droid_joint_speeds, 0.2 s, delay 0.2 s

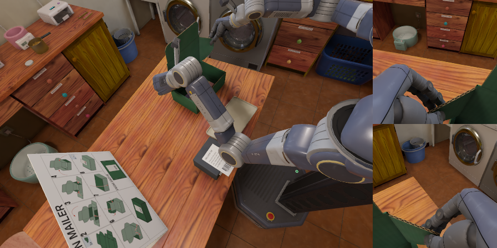R joints 38 73 -79 87 42 -68 102, 642 -136 1006, 28 51 -81, 77 -62 -13, 0, tips 15 38 124, 27 49 125, 8 52 124, -10 42 56, -22 41 51. L joints 7 40 -11 90 5 -86 61, 632 170 1006, 30 -50 -81, -74 -66 13, 0, tips 15 -38 124, 24 -50 125, 6 -51 125, -10 -40 59, -21 -40 53. Torso joints 597. Base. Camera 200 472 1550, 39 -31 -87, -75 -65 -10

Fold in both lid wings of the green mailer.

[-0.22, -0.08, 0.01, 0.10, -0.34, -0.46, 0.83, 1.00, 0.005, 0.000, -0.001, 0.000, 0.000, 0.000, 0.000, 0.000, 0.000, 0.000, 0.000, 0.000, 0.000, 0.000, 0.000, -0.25, -0.09, -0.03, 0.13, -0.47, -0.16, 0.78, 1.00, 0.000, 0.000, 0.000, 0.000, 0.000, 0.000, 0.003, -0.005, 0.006, 0.001, -0.004, -0.005, -0.002, -0.005, -0.004, -0.005, 0.000, 0.000, 0.00]
